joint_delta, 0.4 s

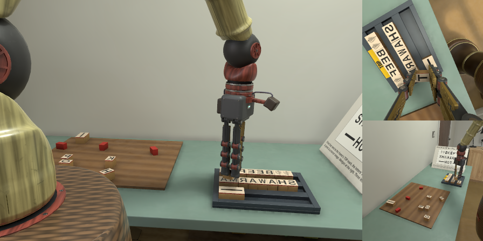R joints 57 15 36 96 2 34 -109, 319 -430 87, 0 2 -100, -78 63 1, 33. Torso joints 231. Base. Camera -392 -195 386, 96 -14 -25, -14 -99 0

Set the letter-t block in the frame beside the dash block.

R555524498475489501230491 B500500500
